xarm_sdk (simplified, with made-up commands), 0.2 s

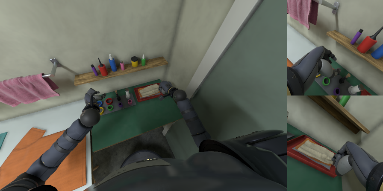R 559 -250 77, 40 10 -91, 91 6 41, 0, tips 21 44 80, 18 48 124, 6 44 74, -10 40 66, -23 39 59. L 528 156 186, 70 -44 -55, -53 -85 0, 18, tips 15 -24 124, 16 -70 125, 7 -44 74, -10 -40 66, -22 -39 60. Base. Camera 121 -17 652, 58 -14 -81, -23 -97 0
right.set_servo_cartesian([559.4, -249.5, 76.8, 156.0, -3.8, 95.7])
right.set_gripper_position(0)
right.move_thumb(21.5, 44.1, 80.5)
right.move_index(17.5, 47.5, 124.5)
right.move_middle(5.8, 43.7, 74.3)
right.move_ring(-10.2, 39.9, 65.9)
right.move_little(-22.6, 38.9, 59.3)
left.set_servo_cartesian([527.6, 155.7, 186.4, -179.8, -56.4, -32.3])
left.set_gripper_position(161)
left.move_thumb(15.2, -23.9, 124.1)
left.move_index(15.7, -70.3, 125.1)
left.move_middle(6.5, -43.8, 73.8)
left.move_ring(-10.2, -40.2, 65.7)
left.move_little(-21.7, -39.2, 59.7)
base.move(0.0, 0.0, 0.0)

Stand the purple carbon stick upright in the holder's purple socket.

right.set_servo_cartesian([559.5, -249.6, 76.4, 156.0, -3.8, 95.7])
right.move_thumb(21.9, 43.7, 81.4)
right.move_index(17.6, 46.9, 124.1)
right.move_middle(6.1, 43.8, 75.1)
right.move_ring(-10.2, 39.9, 66.6)
right.move_little(-22.5, 38.8, 59.7)
left.set_servo_cartesian([533.0, 179.6, 224.1, -179.3, -55.7, -35.8])
left.move_thumb(15.5, -24.3, 124.1)
left.move_index(15.6, -70.1, 125.1)
left.move_middle(6.5, -44.0, 73.4)
left.move_ring(-10.2, -40.1, 65.6)
left.move_little(-21.4, -39.3, 59.8)
